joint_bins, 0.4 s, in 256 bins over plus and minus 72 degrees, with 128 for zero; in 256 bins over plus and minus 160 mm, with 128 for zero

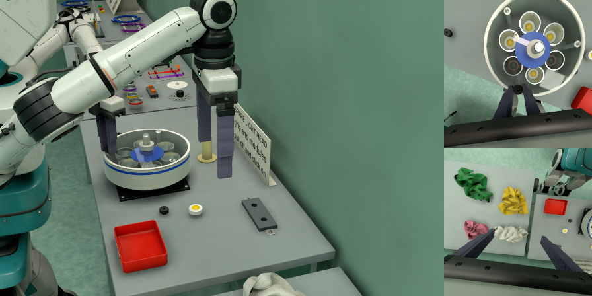R joints 145 44 -126 58 -61 115 -172, 462 -423 403, 0 0 -100, 0 100 0, 128. L joints 113 53 -104 137 -77 83 115, 303 182 124, 0 -1 -100, 55 -84 1, 25. Torso joints 365. Camera 246 -1251 866, 24 85 -47, 96 -27 0

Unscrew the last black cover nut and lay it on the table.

128 128 128 128 128 128 128 255 131 128 127 128 129 128 192 29 128
